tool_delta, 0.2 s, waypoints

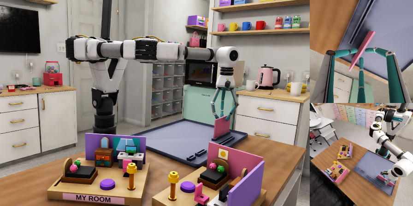R 330 276 1076, 0 100 0, -76 0 65, 30, tips 0 -22 199, 19 11 199, -18 11 199. Base. Camera 374, 1 20 98, 100 -3 0

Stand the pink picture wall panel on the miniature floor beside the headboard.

R500500500500500500491t500505500i496498500m504498500 B500500500
